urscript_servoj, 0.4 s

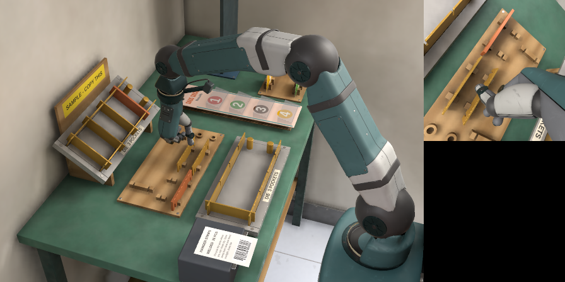R joints 14 29 85 61 -96, 580 -166 73, -2 -61 -79, 17 78 -61, 0, tips 53 62 108, 20 47 121, 5 40 110. Torso joints 458. Camera 114 827 926, 28 -73 -63, -93 -36 0
servoj([0.2456, 0.5072, 1.4891, 1.0572, -1.6682])
rq_move(255)
set_thumb([0.053, 0.062, 0.108])
set_index([0.020, 0.047, 0.121])
set_middle([0.005, 0.040, 0.110])
set_torso([0.458])

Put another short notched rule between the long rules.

servoj([0.2450, 0.5239, 1.5309, 0.9983, -1.6669])
set_thumb([0.052, 0.061, 0.109])
set_index([0.020, 0.046, 0.121])
